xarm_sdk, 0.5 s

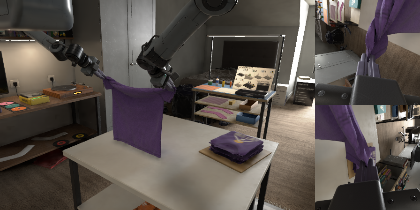R 449 -258 374, 76 0 -64, 64 0 76, 4. L 450 197 374, 77 0 -64, -64 0 -77, 3. Base. Camera -347 -773 577, 77 57 -29, 60 -80 1
right.set_servo_cartesian([449.4, -257.9, 374.0, 130.1, -0.2, 90.0])
right.set_gripper_position(34)
left.set_servo_cartesian([449.8, 196.9, 374.3, -129.9, -0.1, -90.1])
left.set_gripper_position(31)
base.move(0.0, 0.0, 0.0)

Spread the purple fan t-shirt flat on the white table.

right.set_servo_cartesian([449.1, -258.1, 388.6, 130.0, -0.1, 90.0])
right.set_gripper_position(0)
left.set_servo_cartesian([449.8, 197.3, 388.3, -129.8, 0.0, -90.0])
left.set_gripper_position(0)
base.move(-0.1, 0.0, 0.0)
